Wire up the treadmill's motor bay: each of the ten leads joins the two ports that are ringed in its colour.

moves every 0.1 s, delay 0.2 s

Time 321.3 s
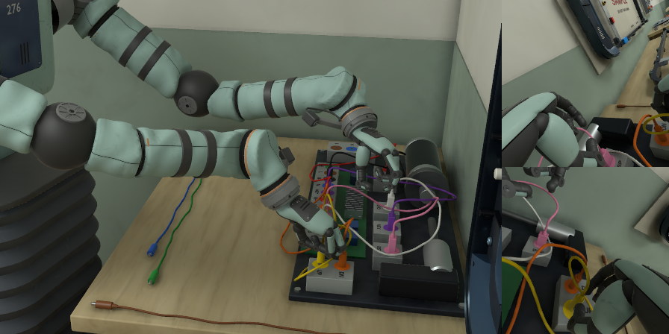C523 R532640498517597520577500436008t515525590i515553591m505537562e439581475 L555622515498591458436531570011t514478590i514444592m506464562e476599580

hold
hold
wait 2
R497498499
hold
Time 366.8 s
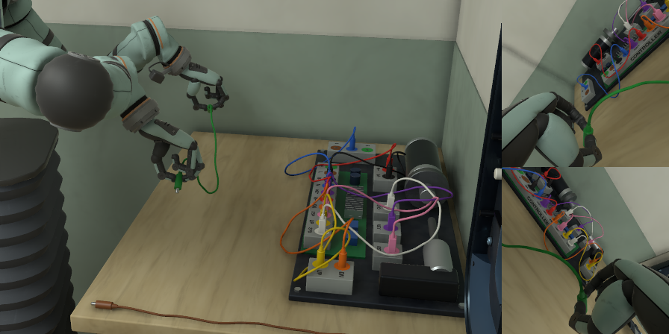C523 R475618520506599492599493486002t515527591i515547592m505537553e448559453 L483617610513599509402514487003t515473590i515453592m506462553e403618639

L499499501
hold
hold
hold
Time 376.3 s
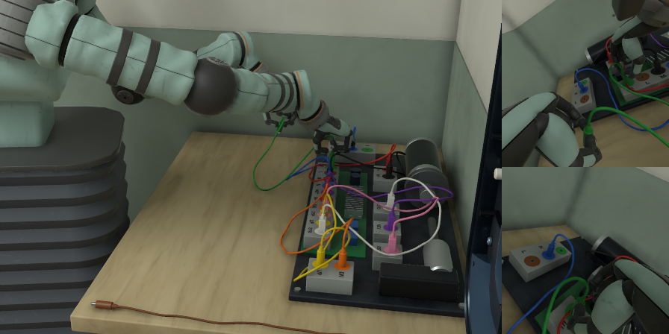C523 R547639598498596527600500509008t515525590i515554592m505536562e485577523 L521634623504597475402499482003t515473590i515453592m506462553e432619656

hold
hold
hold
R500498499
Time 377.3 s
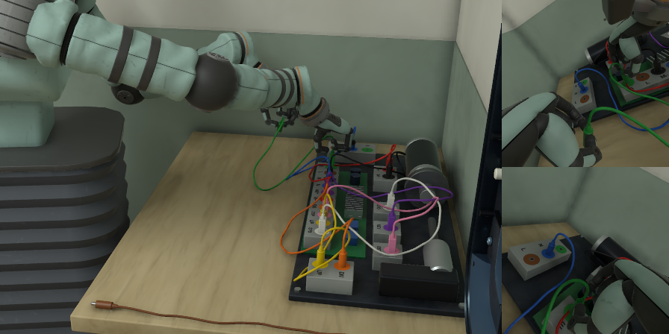C523 R547639598498597526600500509007t515525590i515554592m505536562e485577523 L521634623504597475402499482003t515473590i515453592m506462553e432619656

R499498500t500502500i500498500
hold
Rt500500499i500498499
Rt500506496i501492495m500500498
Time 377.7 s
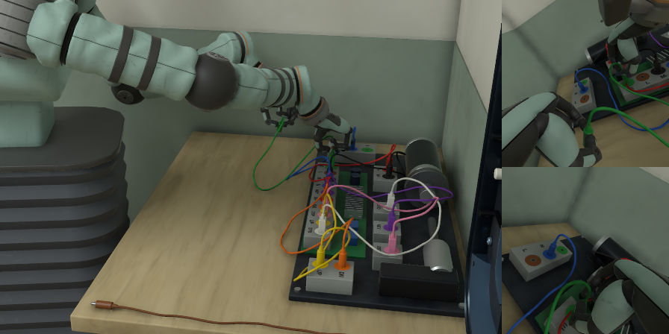C523 R547638599498597526600500509001t515529591i515549592m505536562e485577524 L521634623504597475402499482003t515473590i515453592m506462553e432619656

Rt500500499i500499499m500500501
Rt500505498i501495498m500500499
Rt499499502i499504502m500500501
hold
R499499498i499504502
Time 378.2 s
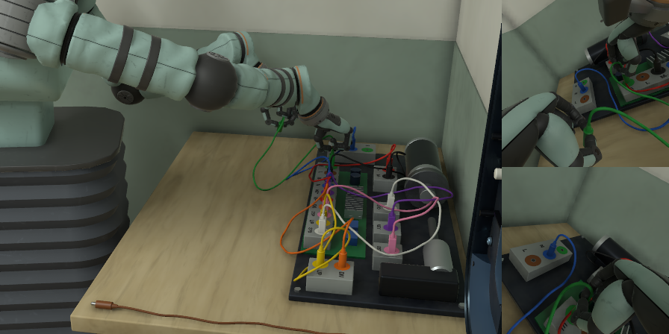C523 R547638599498597526600500509000t515532588i516544590m505536561e485577524 L521634623504597475402499482003t515473590i515453592m506462553e432619656

R498500497t500499501
R498501497
R498502498
R499503498
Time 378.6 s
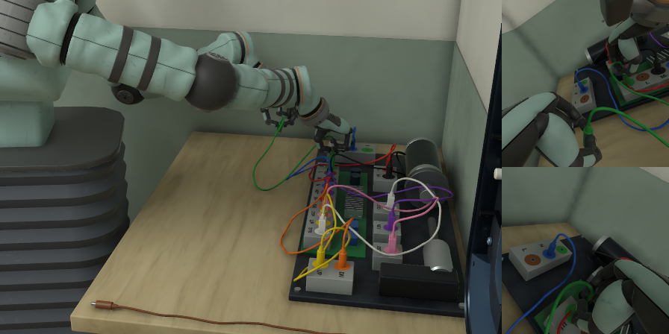C523 R547639598498596526600500509000t514531590i515548592m505536562e485577523 L521634623504597475402499482003t515473590i515453592m506462553e432619656

R499505499
R499507499
R499509499
R499510499t500501501i500498500
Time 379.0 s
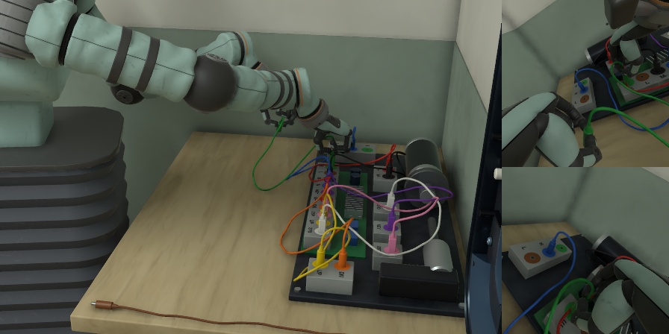C523 R547639598498596526600500509000t515531589i515548591m505536562e485578524 L521633623504597475402499482003t515473590i515453592m506462553e432619656

R499510499t500506498i501494497m500500498
Rt501511495i502489495m500500497
R499508500t502515493i503485492
R499508500t502517491i503483490m500500497
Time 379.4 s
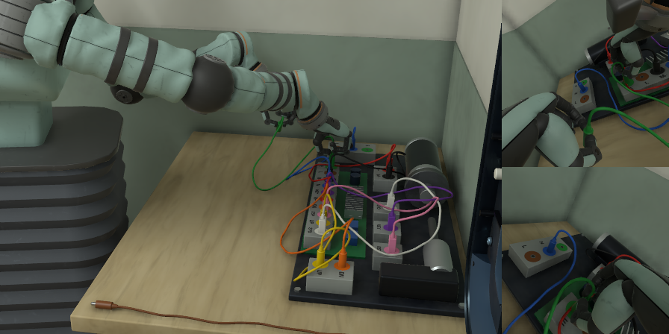C523 R547640598498596526600500509000t515531588i516548590m505536561e485578524 L521633623504597475402499482003t515473590i515453592m506462553e432619656

Rt502518491m500500497
Ri503483490
Rm500500497
hold
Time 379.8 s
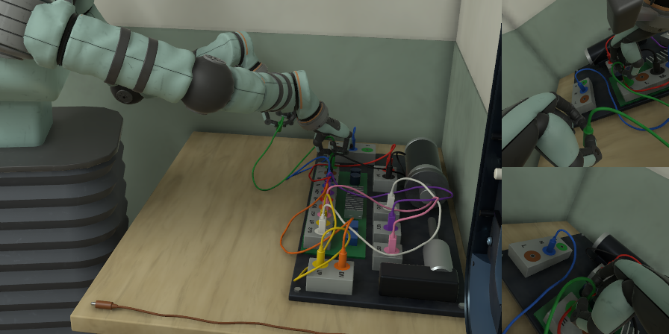C523 R547640598498596526600499509000t516532588i516548590m505536557e485578524 L521633623504597475402499482003t515473590i515453592m506462553e432619656

R498505500
R497502501t501516491i503484490m500500498
R497501501
R498501500t500510495i502491496m500501498
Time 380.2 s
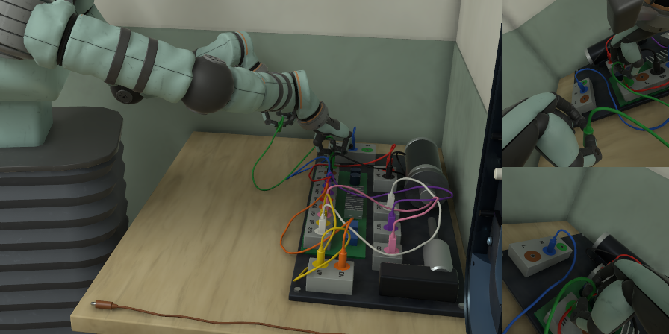C523 R547641598498596526600500509000t517535587i516544588m505536555e485578524 L521634623504597475402499482003t515473590i515453592m506462553e432619656

R497502499t500506497i501494498
R497503498t499504499i500496500m500501499
R498505498t499503499i500498500
R499507498t499501500i500499501
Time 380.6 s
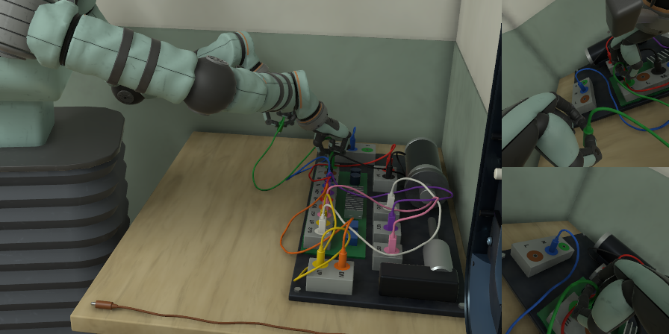C523 R546641599498597526600500509000t517535588i517544589m505537553e485579524 L521634623504597475402499482003t515473590i515453592m506462553e432619656

Rt499500500i500500501m500500501
R500503497t499500500i500500501m500500502
Rm500499503
Rt499500501i500500501m500499504
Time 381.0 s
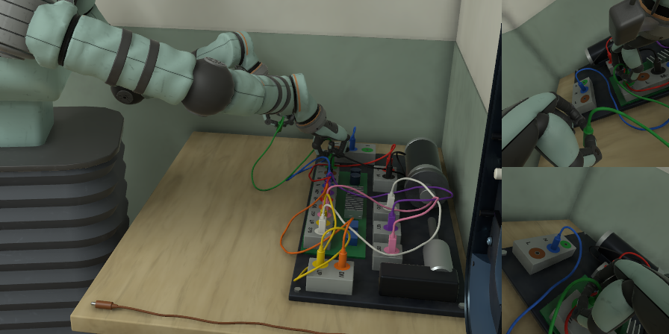C523 R546643599498596526600500509000t516534589i516544590m505538552e484580525 L521634623504597475402499482003t515473590i515453592m506462553e432619656

Ri500501501m500499505
R499502498t499500501
R499502498t499500500m500500502
R499500498t498498500i499502501m500500502
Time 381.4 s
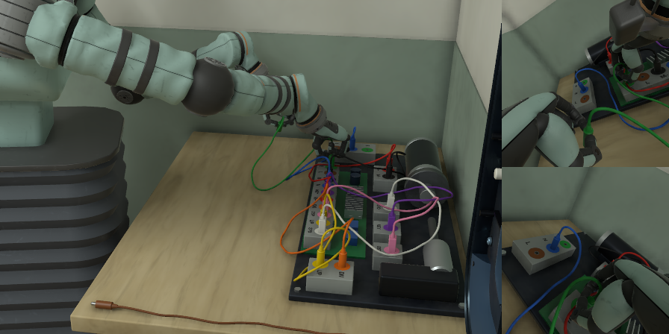C523 R546642599498596526600500509000t516534590i516545591m505537554e484579525 L521634623504597475402499482003t515473590i515453592m506462553e432619656

R499499499t499494500i499506501m500500506
R499499499t499492501i499508501
Rt500494500i499508500m500501505
Rt500496500i499505500m500501504
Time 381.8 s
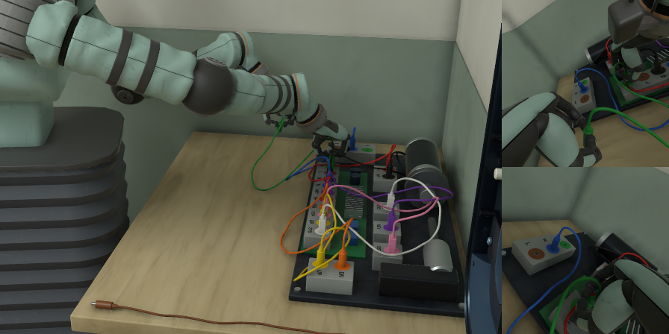C523 R546642599498597526600500509002t515529590i515550592m505536558e484579524 L521634623504597475402499482003t515473590i515453592m506462553e432619656

R498498500i499502500m500500504
R499494499m500500504
R500491499i500499500m499500504
R501490498
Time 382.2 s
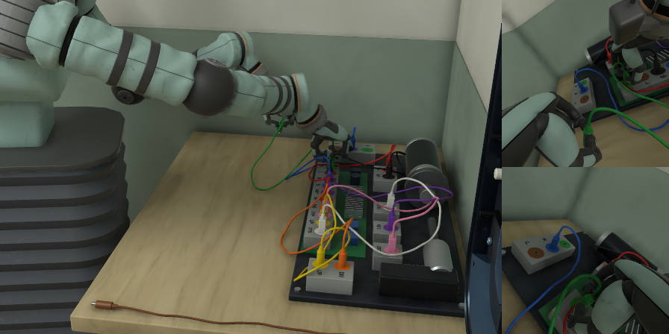C523 R546642598498597526600500509008t515525590i515555592m506537563e484579524 L521634623504597475402499482003t515473590i515453592m506462553e432619656

R501490497m500500499
R500493498
hold
Rm500500499
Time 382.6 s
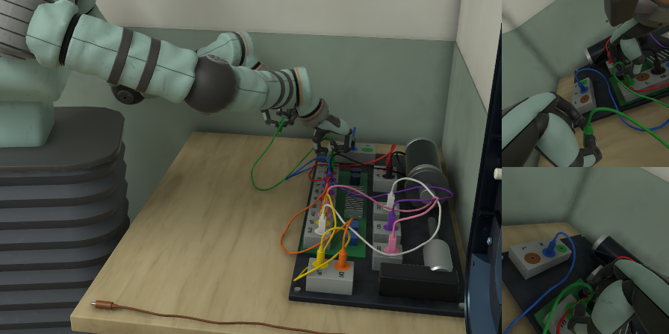C523 R547639598498596526600500509008t515525590i515554592m505537563e485578523 L521634623504597475402499482003t515473590i515453592m506462553e432619656

hold
Rt500502500i500497500
R498499498t500504500i501495500
R498500497t500504500e501497501
Re501497501
R499498499499499500500t500502500i500498500
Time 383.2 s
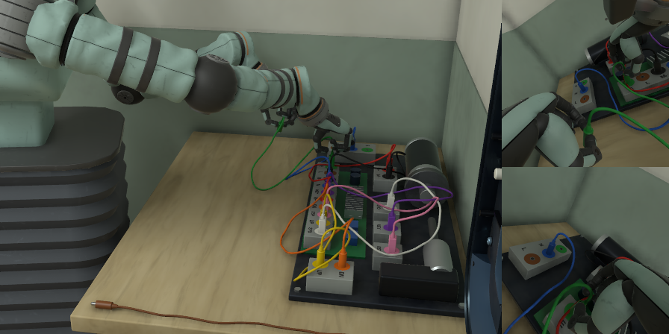C523 R547639598498597526600500509004t515527591i515551592m505537562e485577523 L521634623504597475402499482003t515473590i515453592m506462553e432619656

Rt500498500i500499500
R499498499500500500500t500504497i501494497m500500499
Rt500501500i500499500m500500501
Rt500505498i500496498m500500499
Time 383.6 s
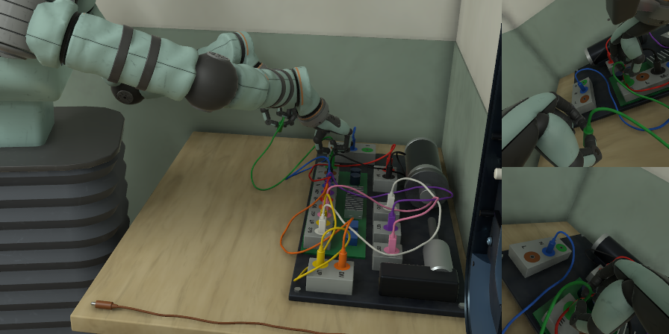C523 R547639597497597525600500510001t515528591i516548592m505537562e486577523 L521634623504597475402499482003t515473590i515453592m506462553e432619656

Rt500500501i499502501m500500501 Lt500484491i504516487
Rt500500501
Ri500503501
R499500500i500501501
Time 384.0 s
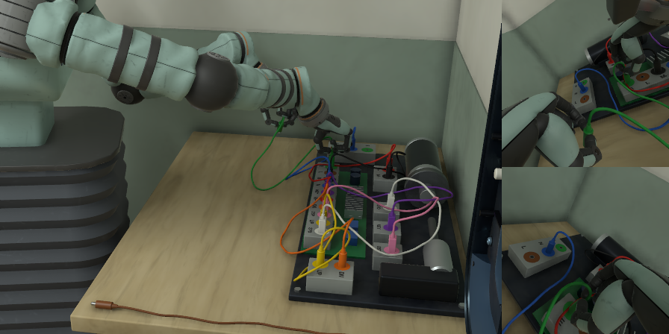C523 R547639597497597525600500510000t515531590i516547591m505536562e486577523 L521634623504597475402499482003t514473590i515453592m506462553e432619656

R499501500
R499501500
R499501501
R499502500
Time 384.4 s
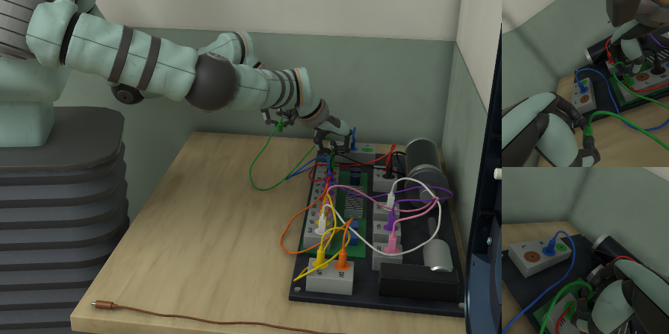C523 R547639597497597525600500510000t515530591i516548592m505537563e485577523 L521634623504597475402499482003t513473590i515452592m506462553e432619656

R499503500
R499505499
R499508499t500501501
R499509499i500499500
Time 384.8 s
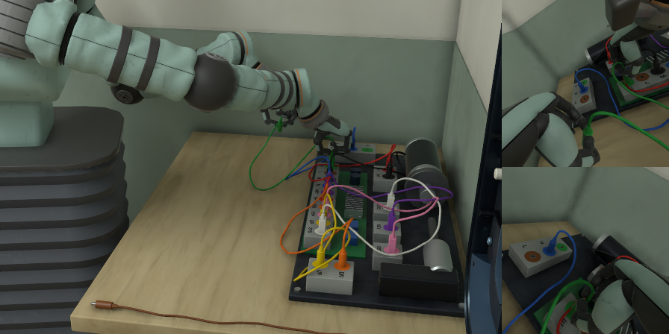C523 R547640598498597526600500510000t515530590i516549592m505537563e485577524 L521633623504597475402499482003t513473590i515452592m506462553e432619656

R499510499t500502500i500497499m500500499
Ri500496499m500500498
Rm500500497
hold
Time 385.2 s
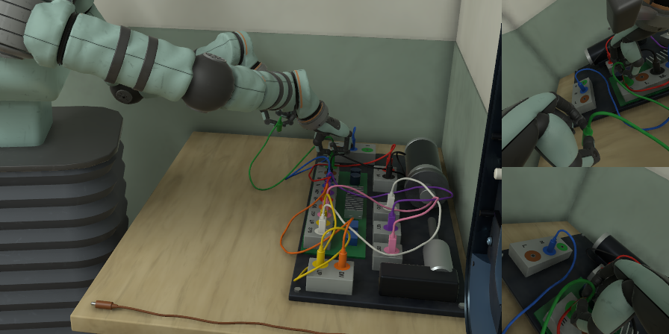C523 R547640598498597526600500510000t515530589i516549591m505537562e485578524 L521633623504597475402500482003t513473590i515452592m506462553e432619656

R499508500
hold
Rt500503501
R499507500t500502501i500497500
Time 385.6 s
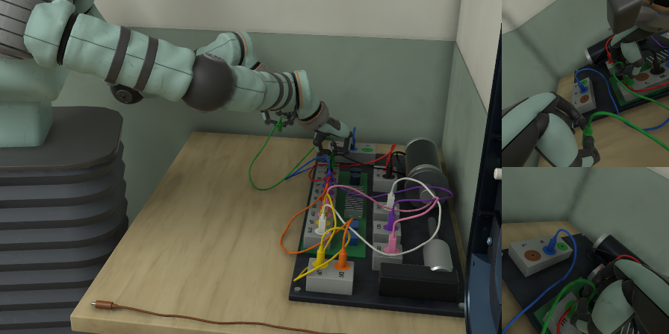C523 R547640598498597526600500510000t515530588i515549590m505537560e485578525 L521633623504597475402499482003t513473590i515452592m506462553e432619656

R499503499500500500500t500501500i500499500
R499498499t500499500i500501500 Lt504484491
R499497499t500498500
R499495499t500497500i500503500 L500495499
R498483496t500497501i500503500 L501482499496495498500
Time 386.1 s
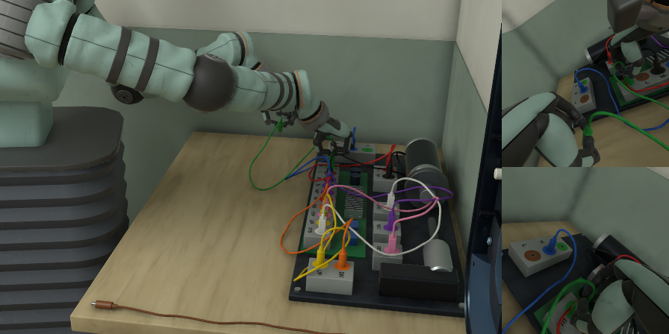C523 R547640598498597526600500510001t515529588i515549590m505537560e485578524 L521634623504597475402499482003t513473590i515452592m506462553e432619656

R497469492t499496500i499505500 L505470500492491496500
R497464489t500497501i499504501m500500501 L513469499491489495500
R498466486t500497501i499504501m500500502 L521474499491488494500t501488494i503513490
R495474481498500500500e505483478 L528475499491487494500t501492496i502509493m500500499
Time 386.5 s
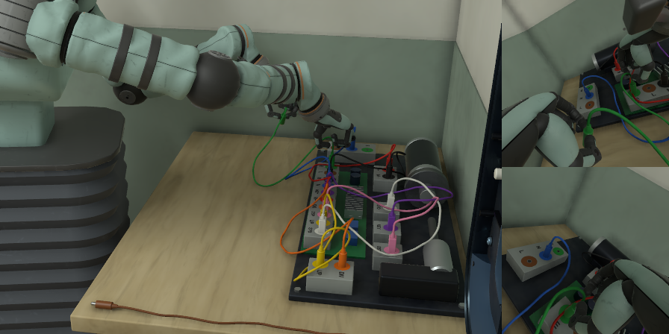C523 R547632596498597526600499510007t514526589i515553590m505537560e487573518 L524625623510594468404501474003t514473590i515453592m506462553e435618653

R492480477497499499500t500498501 L533476499490487494500t501493497i502509494
R496480479499498498500m500500501 L537483498490487494500t501491496i502510493
R503479484502497496500 L539490498491487494500t501489495i502512492e521486492
R515481486504496495500 L539496497491488494500t502487494i502513491e521483501
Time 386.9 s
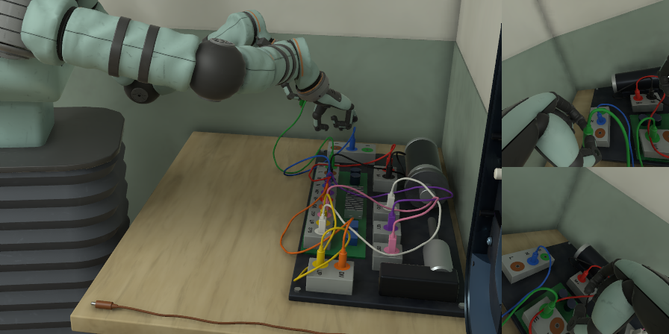C523 R545621587499597523599498511010t515523590i514556591m505537562e489567507 L538615623525587458411504455003t515473590i516453591m506462552e445615647

R525485486505496495500 L539499499490488493500t502485493i501514490m500500501e520483500
R530490486505496495500 L537506500490487493500t502483492i502516488e517487493
R531492487505496495500 L534514498490487494500t502483491e515488493
R531496487505497495500 L529527498491488494500t503481490i504518487e511491494
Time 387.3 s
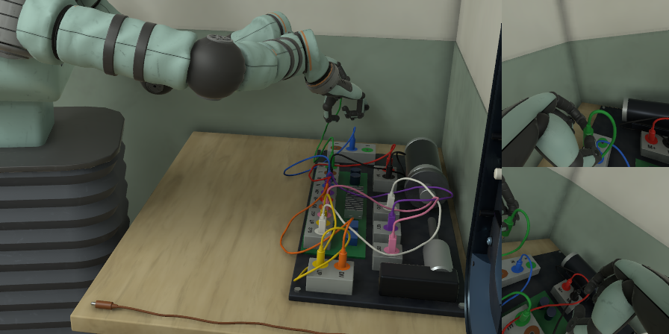C523 R554614581505596529598490516011t515523590i514556591m505536562e488565502 L556614622540578452421503439003t514473590i516453591m506462552e453608646

R531499487505497495500 L523537499492489494500e509493495
R527504489506495494500 L515543500495493496500e508493496
R522507491507495493500 L508542501498497498500e508493494
R512504494 L503526501e505495495
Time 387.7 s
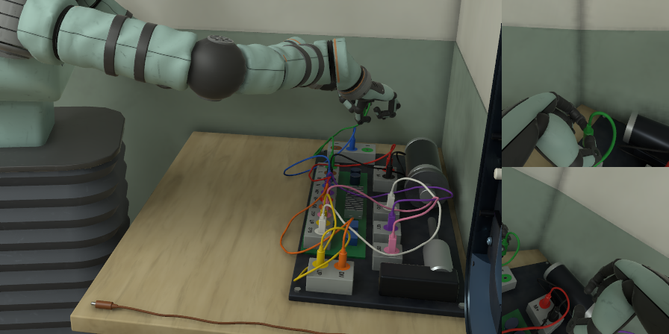C523 R568613576509592537596482521011t515523590i514556591m505536562e488567504 L569627621554568450432500426003t514473591i516453592m506462553e457605644

Lt503480488
R498499500500500499500 L498500501t502481490i504517489
Lt502486493i503513492m500500499
Lt501490496i502510495
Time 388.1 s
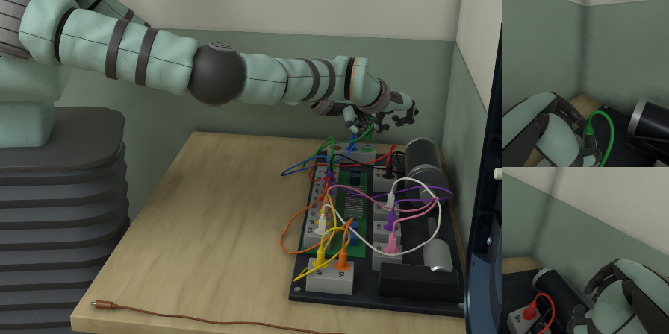C523 R573615574512590542594476523011t515523590i514556591m505536562e488568506 L571637621556567450433500425003t515473591i515453592m506462553e458604643

Lt501489495
hold
R497498501
hold
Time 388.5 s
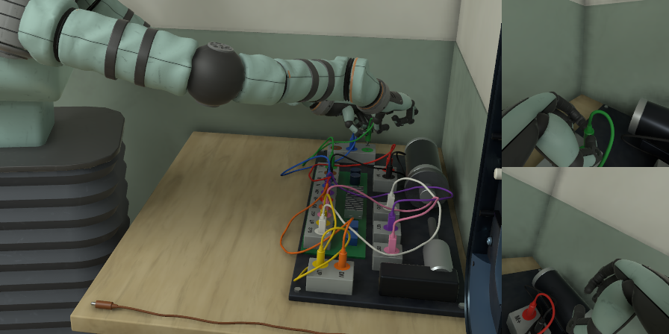C523 R573616574513590542594476523011t515523590i514556591m505536562e488569506 L571637621556567450433500425003t515473591i516453593m506462552e458604643

hold
hold
L499502501503500499500
L499505502505500499500
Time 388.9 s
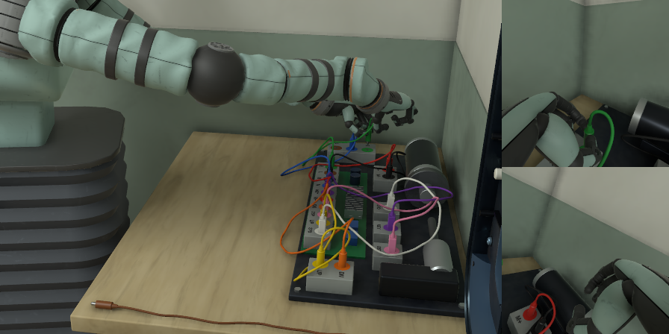C523 R573615575513590542594476523011t515523590i514556591m505536562e488569506 L571637621556567450433500425003t515473591i516453593m506462552e458604643

L499506501504500499500
L498505501
L498503500
L499502500
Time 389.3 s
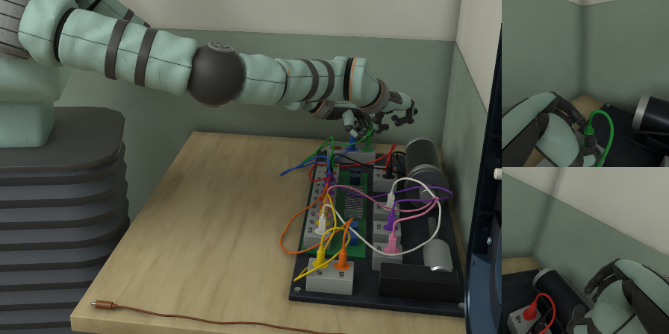C523 R573615575513590542594476523011t515523590i514556591m505536562e488569506 L571640622556569454433505425003t515473591i516453593m506462552e458604642

L499502500
hold
Lt501487494i502512493m500500501
L499500501t501485493i503514491
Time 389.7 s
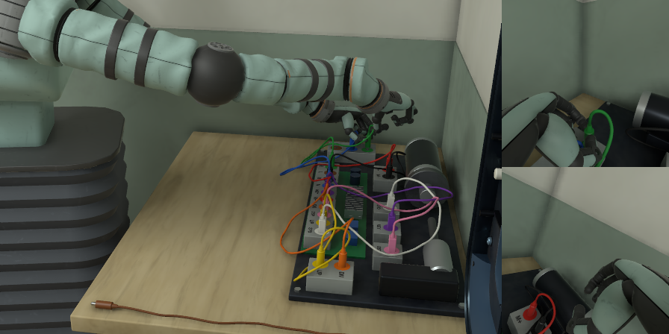C523 R573615575513590542594476523011t515523590i514556591m505536562e488569506 L571641622556569454433505425003t515473591i516453593m506462552e458604641

Lt501484491i503516489
Lt502482490i504517488
L499500500t503477486i505521484
L499501500501500500500t504471478i507526475
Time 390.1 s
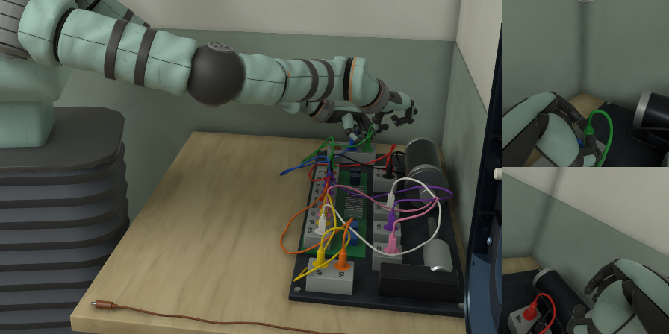C523 R573615575513590542594476523011t515523590i514556591m505536562e488569506 L571641622556569454433505425003t515473591i515453593m506462553e458604641

L498503499502500500500t504470477i507526474
L498504499t504470476
L499504500i507527474
L499504500
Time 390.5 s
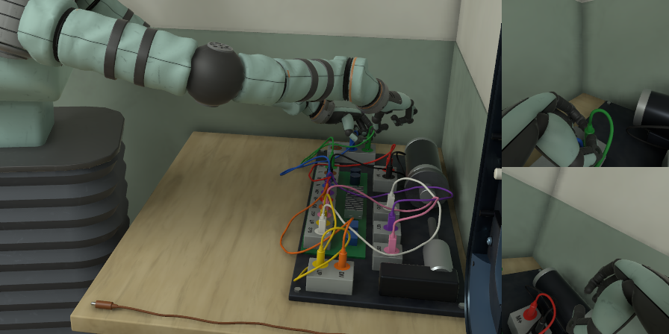C523 R573615575513590542594476523011t515523590i514556591m505536562e488569506 L571642622556569455433506426003t516473592i516453593m506462553e458604641

hold
Lt503470474i507528473
hold
hold
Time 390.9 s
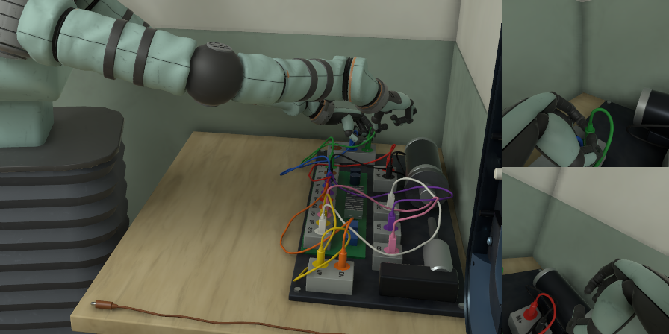C523 R573615575513590542594476523011t515523590i514556591m505536562e488569506 L571642622557569455433506426002t517472592i516453593m506462553e459603641

L499504500
L499505500
hold
hold
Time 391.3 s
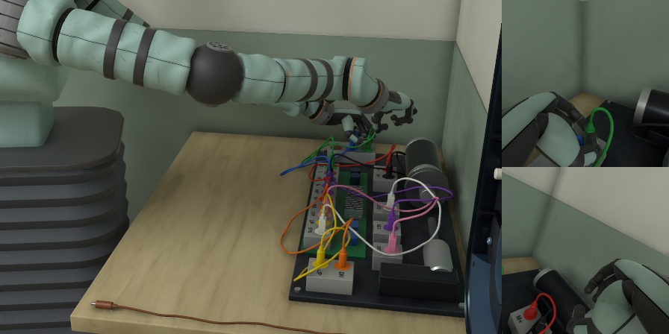C523 R573615575513590542594476523011t515523590i514556591m505536562e488569506 L571643622556569455433506426002t517472592i515452593m506462553e459603640

L499503500
L499504500
hold
hold
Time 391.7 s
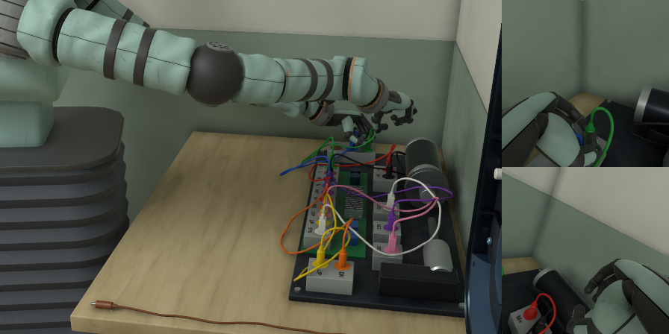C523 R573615575513590542594476523011t515523590i514556591m505536562e488569506 L571643622556569455433506426002t517472591i515452593m506462553e459603640

L499500500t503470476i507528474
L499498500t501476484i505522482m500501502
L499497500t498491494i501506494m500502506
L497495501t497504499i499493498m499500506
L487485508t497506500i499490499m499500505
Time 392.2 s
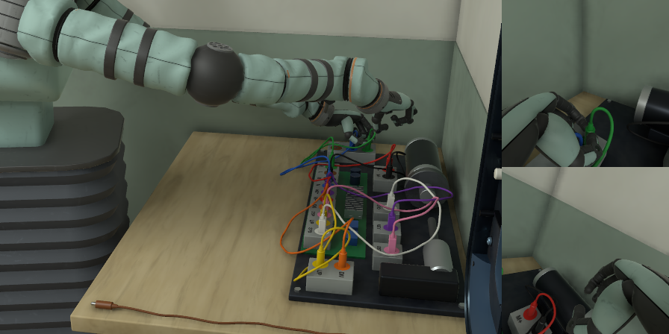C523 R573616575513590542594476523011t515523590i514556591m505536562e488569506 L571643622556569455433506426002t517472592i515453593m506463554e458604641

L477473515501501499500t498508501i499490500m500499503
L472467517503502501500t498506499i499495500m500500502
L473464516505504503500t499503498i500499500m500501503e485505526
L478459511507505504500i500501500m500501502e494497523
